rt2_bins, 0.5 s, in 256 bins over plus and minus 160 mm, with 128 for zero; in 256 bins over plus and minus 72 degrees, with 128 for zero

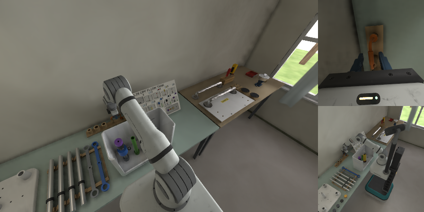R 742 83 84, 20 1 -98, -98 0 -20, 42. Base. Head -32 45. Camera -7 107 848, 60 -37 -71, -53 -85 0

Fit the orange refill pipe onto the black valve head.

0 128 128 128 128 128 128 255 128 128 128 128 128
